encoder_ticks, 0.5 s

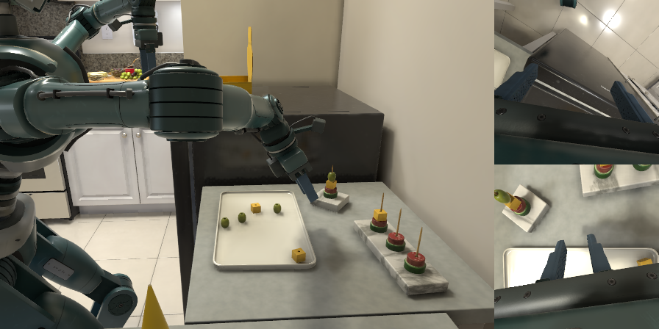R joints 99 50 -110 100 -115 63 71, 571 -267 92, 49 -9 -87, -20 -98 -1, 32. L joints 137 57 -103 119 125 -101 62, 329 229 308, 0 0 -100, 0 100 0, 110. Torso joints 340. Base. Camera 151 -891 430, 38 86 -35, 92 -40 0
3179,2616,793,3189,739,2764,2851,32,3607,2702,871,3404,3467,897,2756,110,340,0,0,2048

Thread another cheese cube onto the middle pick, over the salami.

3156,2533,799,3338,668,2839,3030,32,3608,2701,872,3402,3468,895,2756,110,340,0,0,2048
